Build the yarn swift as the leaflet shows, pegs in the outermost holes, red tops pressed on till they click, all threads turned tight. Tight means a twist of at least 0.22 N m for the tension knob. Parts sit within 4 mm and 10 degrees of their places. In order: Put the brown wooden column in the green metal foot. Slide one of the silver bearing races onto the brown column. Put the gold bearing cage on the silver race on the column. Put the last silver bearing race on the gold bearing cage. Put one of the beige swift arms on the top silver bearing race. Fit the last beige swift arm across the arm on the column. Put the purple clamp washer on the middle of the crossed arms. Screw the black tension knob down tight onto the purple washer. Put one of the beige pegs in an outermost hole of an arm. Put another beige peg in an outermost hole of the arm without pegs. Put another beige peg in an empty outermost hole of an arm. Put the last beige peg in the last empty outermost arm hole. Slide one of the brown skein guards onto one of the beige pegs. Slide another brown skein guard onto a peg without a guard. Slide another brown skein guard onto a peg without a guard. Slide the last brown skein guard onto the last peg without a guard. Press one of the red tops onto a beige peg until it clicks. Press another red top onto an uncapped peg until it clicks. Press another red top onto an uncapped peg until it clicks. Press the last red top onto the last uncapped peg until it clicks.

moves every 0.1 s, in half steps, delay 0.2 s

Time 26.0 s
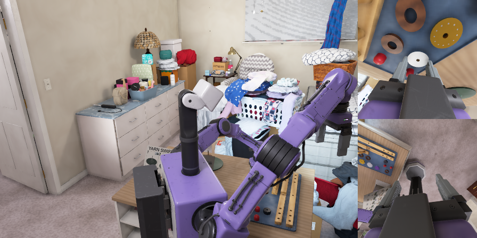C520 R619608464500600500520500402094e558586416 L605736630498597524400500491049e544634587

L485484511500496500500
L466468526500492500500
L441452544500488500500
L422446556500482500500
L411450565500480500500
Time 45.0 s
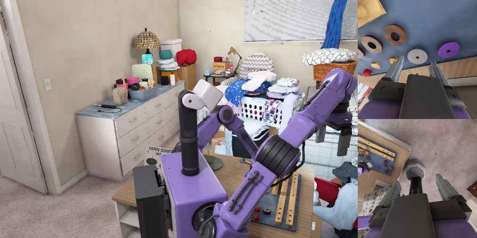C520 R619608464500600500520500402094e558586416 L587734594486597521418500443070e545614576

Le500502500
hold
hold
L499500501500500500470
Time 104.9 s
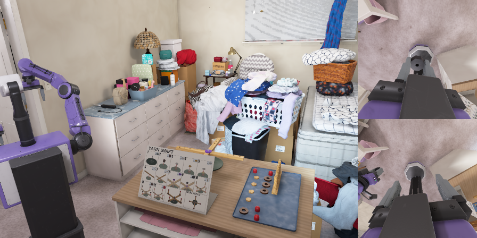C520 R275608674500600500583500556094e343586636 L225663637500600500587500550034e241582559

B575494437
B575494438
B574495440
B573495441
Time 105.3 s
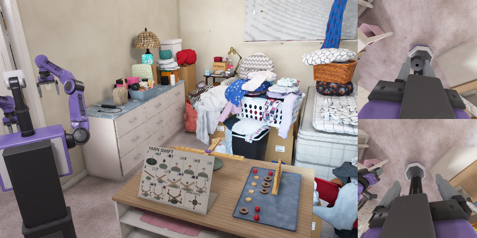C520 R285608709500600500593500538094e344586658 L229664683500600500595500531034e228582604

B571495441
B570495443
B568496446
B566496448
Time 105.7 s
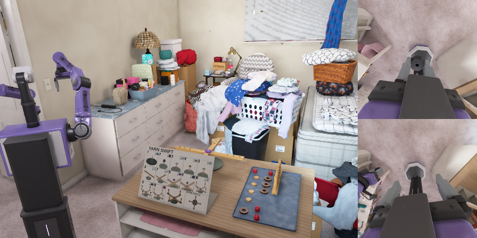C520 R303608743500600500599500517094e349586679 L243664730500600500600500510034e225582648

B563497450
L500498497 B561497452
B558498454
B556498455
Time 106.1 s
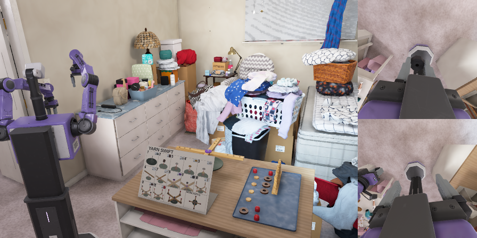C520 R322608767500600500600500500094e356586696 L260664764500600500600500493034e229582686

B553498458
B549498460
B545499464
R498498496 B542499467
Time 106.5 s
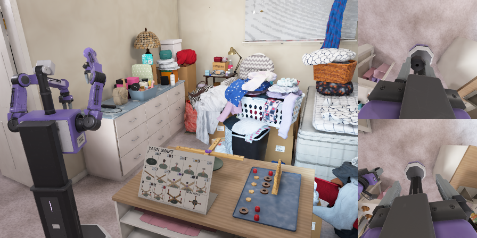C520 R338608783500600500599500488094e365586709 L276664787500600500598500481034e237582718

B539499469
B535499471
B531500475
B527500479
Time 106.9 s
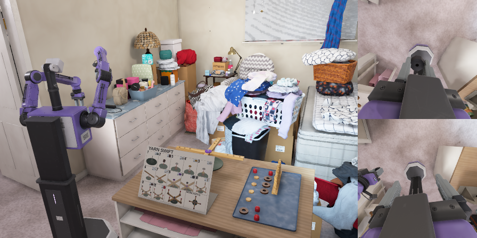C520 R353608794500600500597500478094e372586719 L292664805500600500596500471034e246582740

L497498497 B522500482
R497498497 B518500485
B514500488
B510500490
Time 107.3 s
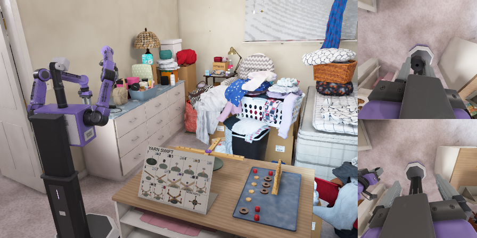C520 R362608800500600500596500472094e376586724 L302664815500600500594500465034e252582753

B505500494
B502500496
B503500496
B507500494
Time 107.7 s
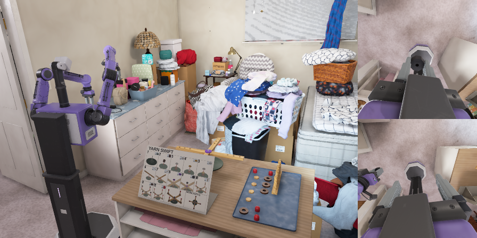C520 R365608802500600500596500471094e378586726 L305664817500600500593500464034e253582756

B511500492
B515500491
B518500490
B522500488
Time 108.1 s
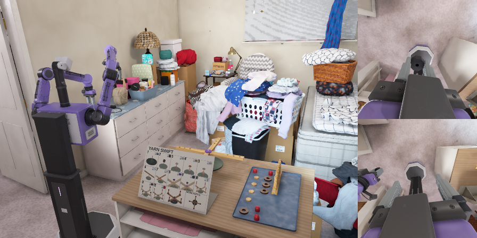C520 R368608804500600500595500468094e380586728 L309663821500600500592500462034e256582761

L499500499 B526500486
B530500483
B533500481
B537500478
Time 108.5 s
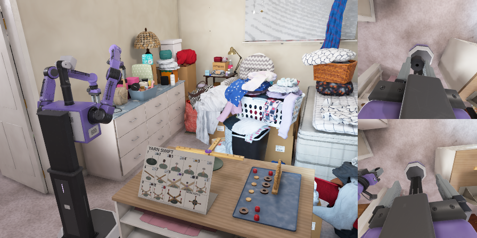C520 R376608811500600500593500464094e385586734 L318663830500600500591500458034e263582773

B540499476
L501500501 B544499473
R501500499 L503500500 B547499472
B550499471
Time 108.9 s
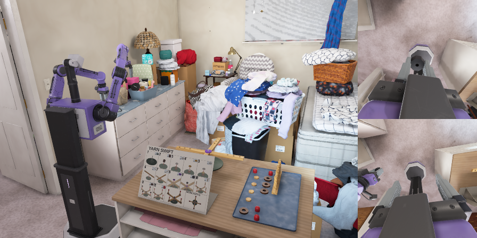C520 R391608821500600500590500457094e393586744 L333663845500600500587500451034e274582792

B552499468
B555498466
B558498464
B560498464
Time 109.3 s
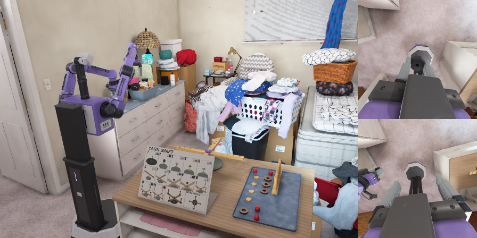C520 R410608833500600500586500449094e405586756 L355663862500600500582500443034e292582815

B562498463
B565498461
B567498460
L503500500 B569497459
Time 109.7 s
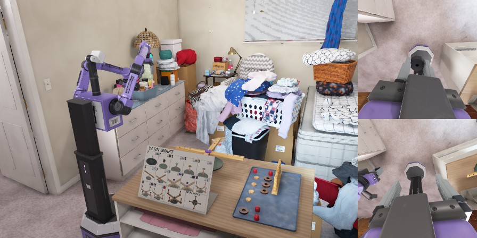C520 R435608844500600500580500440094e421586768 L384663880500600500575500434034e315582840

B570497457
B572497457
R503500497 B573497457
R501500499 B574497456
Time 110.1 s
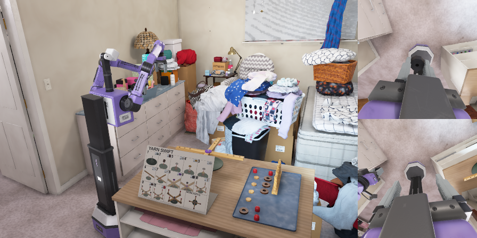C520 R464608854500600500571500430094e441586780 L418664895500600500566500425034e345582865

B574497456
B575497455
B576496455
B577496454
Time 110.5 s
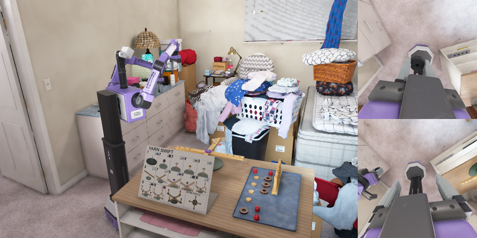C520 R496608860500600500561500421094e463586790 L456664907500600500555500417034e379582887

B576496455
B576497456
B576497457
B575496456
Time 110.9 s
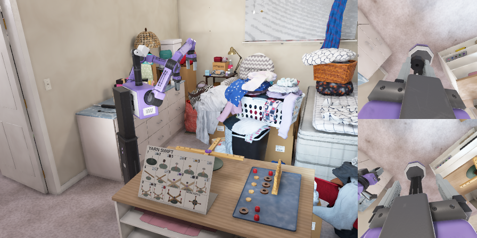C520 R530608861500600500549500413094e487586797 L497664914500600500543500410034e418582904

B574496455
B574497457
B573497459
B571497458
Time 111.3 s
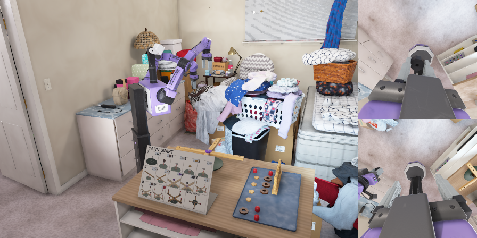C520 R566608858500600500536500407094e511586800 L542663914500600500529500404034e457582916

B569497459
B568497460
B566497461
B564497463
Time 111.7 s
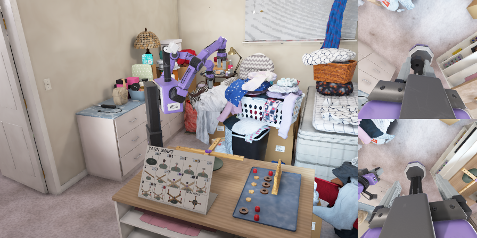C520 R592608851500600500525500403094e534586800 L574664911500600500518500402034e496582922

B562497465
B560498467
B557498469
B554498470
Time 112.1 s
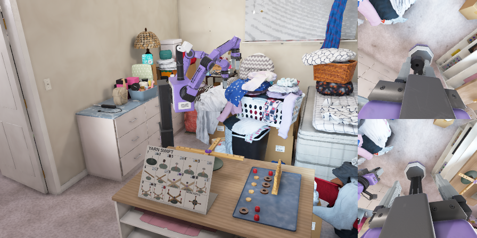C520 R618608841500600500513500401094e554586798 L607664902500600500506500400034e530582923

B551498472
B548499474
B545499476
B542499477
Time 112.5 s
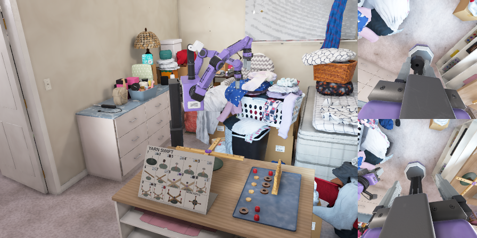C520 R639608831500600500504500400094e571586794 L634664893500600500497500400034e559582921

B539499479
B536499481
R499500501 L497498503 B532499483
B528500486
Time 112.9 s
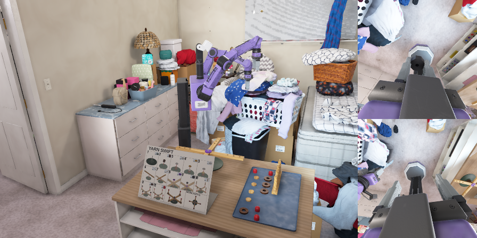C520 R655608821500600500496500400094e583586790 L655664883500600500488500401034e581582918

B525500489
B521500490
B517500490
B514500492
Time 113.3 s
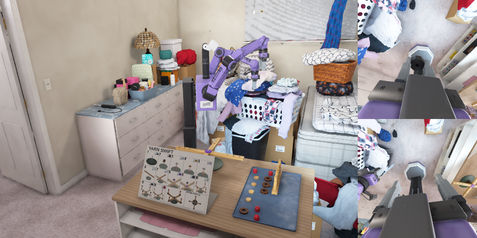C520 R663608817500600500492500400094e591586787 L665664879500600500485500401034e594582915

R496498499 B510500493
B506500496
L497500500
hold
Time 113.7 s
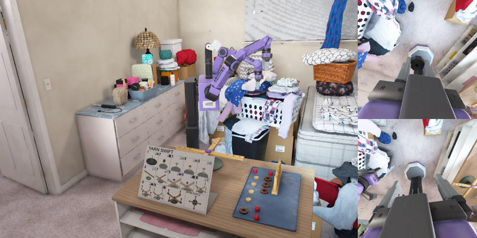C520 R667608814500600500491500400094e595586786 L670664876500600500484500401034e599582914

hold
hold
hold
hold
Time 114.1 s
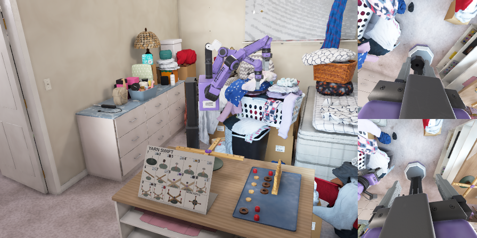C520 R667608814500600500491500400094e595586786 L670664876500600500483500401034e600582914

hold
hold
hold
B503500496
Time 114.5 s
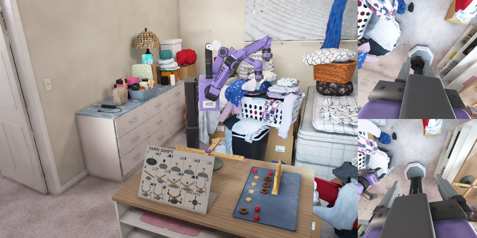C520 R667608814500600500490500400094e595586786 L670664876500600500483500401034e600582914

B507500490
B511500482
B515500476
B520499469
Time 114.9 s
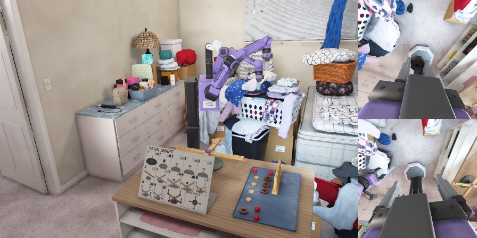C520 R667608810500600500487500401094e595586784 L672663872500600500480500402034e604582912

R501500496 L501500496 B525499463
B528499458
B531499453
B535498446
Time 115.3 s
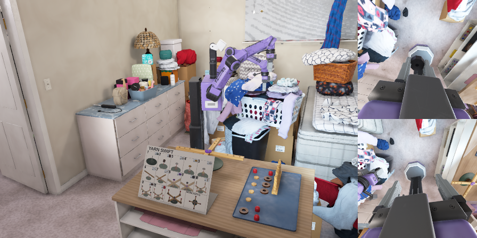C520 R672608793500600500474500403094e596586777 L685664853500600500468500405034e620582903

B539498439
B542498435
B544497431
R500502497 B546497426
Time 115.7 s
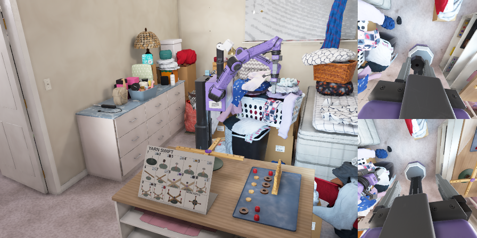C520 R674608771500600500459500409094e597586767 L697664828500600500453500412034e643582886

B548497423
B550496421
B552496418
R497500497 L498500496 B552496418
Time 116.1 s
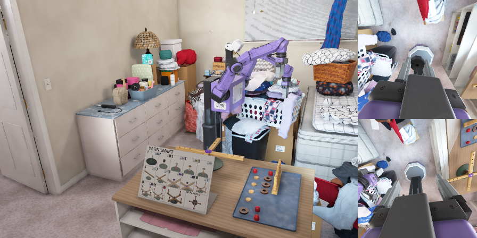C520 R670608735500600500437500423094e595586753 L707664785500600500431500427034e667582859

B553496417
B553495416
B553495416
B552495418
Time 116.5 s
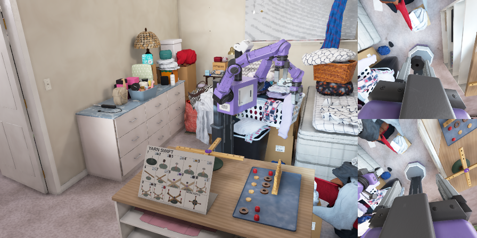C520 R659608706500600500421500439094e589586739 L707664746500600500417500444034e686582823

B551496421
B550496423
B548496425
B546496427
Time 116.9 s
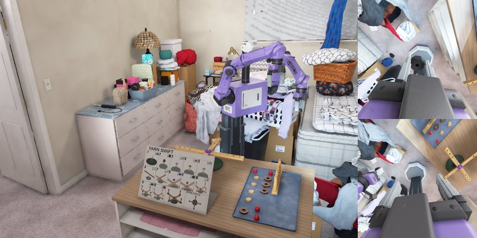C520 R640608678500600500408500460094e580586727 L696664705500600500406500466034e694582785

B544496432
B541497437
L500498503 B538497443
B534497448
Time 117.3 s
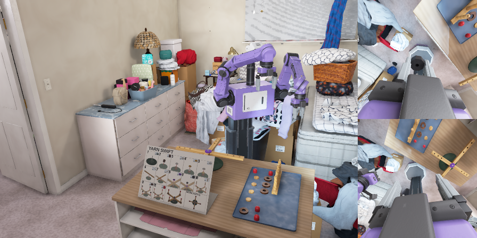C520 R618608658500600500402500480094e570586719 L678664673500600500401500488034e694582751

R502498504 B531498454
R500498503 B527498462
B523498467
B519499473
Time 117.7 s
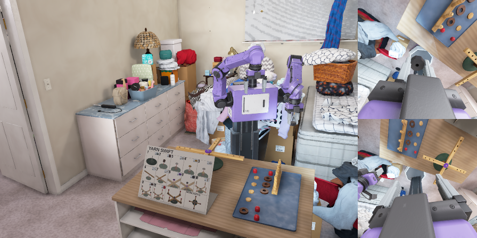C520 R600608647500600500400500496094e562586715 L662664652500600500400500503034e690582727

B515499481
R503498503 B510499486
R506498503 L504498504 B506499491
R504498504 B502499495
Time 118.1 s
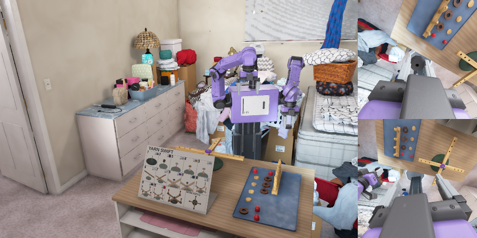C520 R591608642500600500400500503094e559586713 L653664643500600500401500510034e686582716

B500499492
B499499482
B500499471
R494500500 L494500500 B500499462
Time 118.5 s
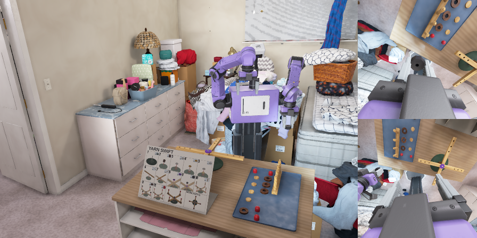C520 R588608644500600500400500506094e558586714 L650663643500600500401500513034e686582714

R493502499 B500499455
L496500499 B500499447
B500499440
R500498503 B499499434
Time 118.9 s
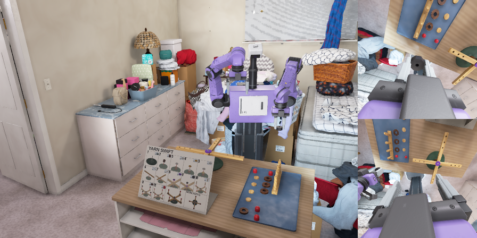C520 R573608649500600500402500518094e551586723 L634664640500600500403500525034e678582707

R497498503 B499499429
B499499424
B499499421
L499500501 B499499420
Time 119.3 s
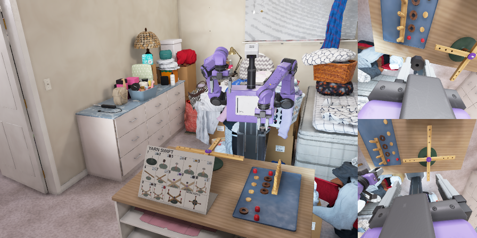C520 R550608663500600500408500539094e544586741 L608664642500600500411500545034e665582698

B499499419
R501500501 B499499420
B499499421
B499499424
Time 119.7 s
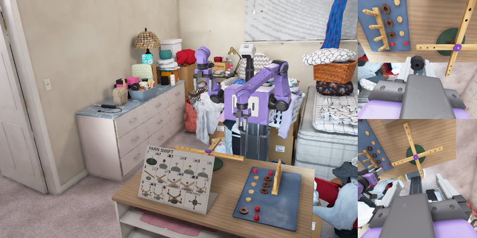C520 R525608688500600500422500562094e541586762 L575664652500600500426500567034e647582691

B499499428
B499499434
B499499440
B499498448
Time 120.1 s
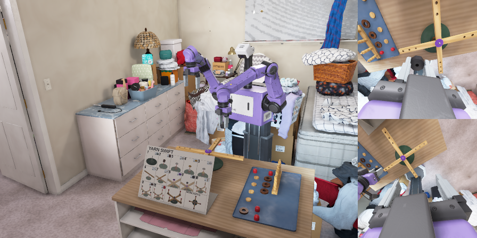C520 R512608709500600500435500576094e542586781 L555664664500600500440500580034e630582689

B499498456
R503500497 B499498464
L503500497 B499498473
B500498483
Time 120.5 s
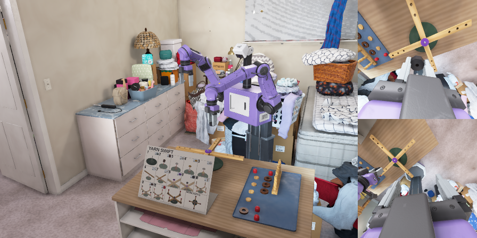C520 R505608727500600500447500585094e545586792 L541664676500600500453500588034e620582689

R501500496 L504498496 B500498492
hold
hold
hold
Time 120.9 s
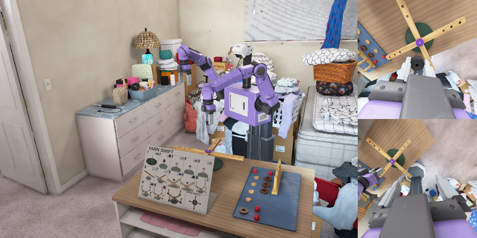C520 R505608729500600500449500586094e546586795 L539664678500600500455500589034e618582689

hold
hold
hold
hold
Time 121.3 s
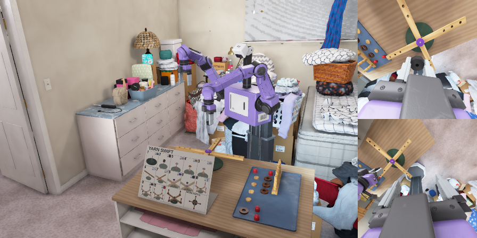C520 R505608729500600500448500586094e546586795 L539663678500600500455500589034e618582689

L500500500
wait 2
L499520499500498500500 B500500500
L497544497500496500500
L496574496500494500500
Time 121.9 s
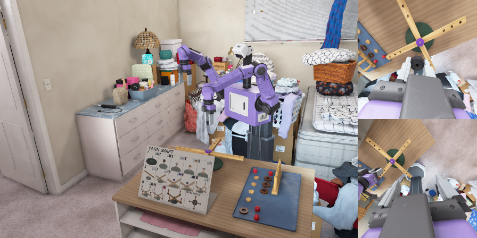C520 R505608729500600500448500586094e546586795 L539664678500600500455500589034e618582689

L493592493500492500500
L490606493500492500500
L491608492499492501500
L493608493499492501500
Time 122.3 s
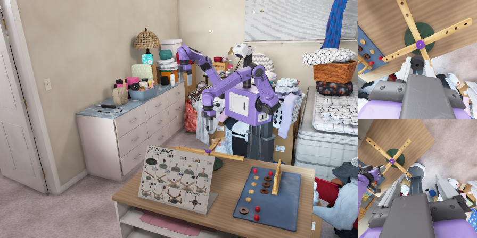C520 R505608730500600500449500586094e546586795 L538678677501600500451500587034e611586688

L493606493499492501500
L494594495499492501500
L494574495500494503500
L497544497
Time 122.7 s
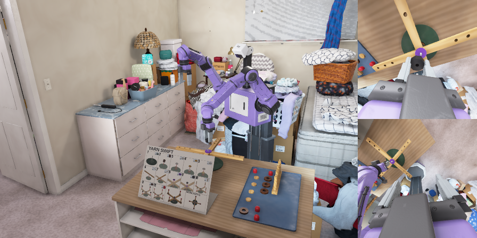C520 R505608729500600500448500586094e546586795 L536701675501600500446500584034e601593687

hold
hold
hold
hold
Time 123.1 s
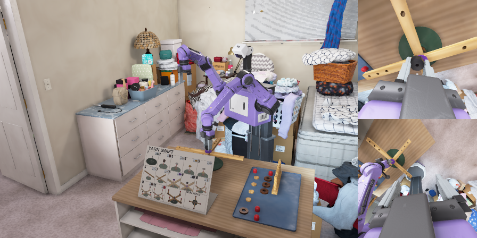C520 R505608729500600500448500586094e546586795 L536706675500600500445500583034e598595686

L502504515
L504508528
L504508531
L502506524
